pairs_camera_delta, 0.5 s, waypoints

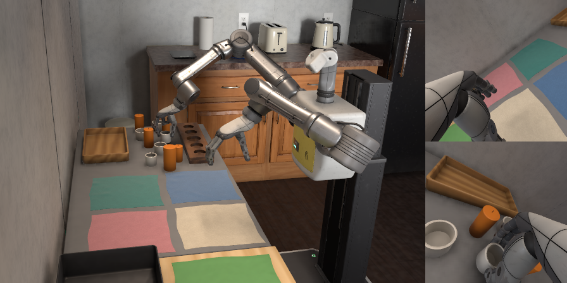R -214 -36 2200, -3 92 38, -96 -13 25, 41, tips 14 21 134, 25 78 136, 7 78 135, -11 45 61. L 50 52 1548, -3 93 38, 98 -6 21, 104, tips 9 10 133, 25 -112 135, 7 -113 135, -11 -113 131. Base. Camera 853, 3 -93 -38

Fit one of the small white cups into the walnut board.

R: position x=+8 y=-62 z=-16 rotation rx=+0.0 ry=-1.2 rz=-0.5 grip=-15 thumb thumb_x=+1 thumb_y=+14 thumb_z=-2 index index_x=-1 index_y=-7 index_z=-2 middle middle_x=+0 middle_y=-7 middle_z=-2 ring ring_x=+0 ring_y=+0 ring_z=-1 | L: position x=+0 y=+0 z=+0 | base forward=+0 left=+0 turn_left=+0.0
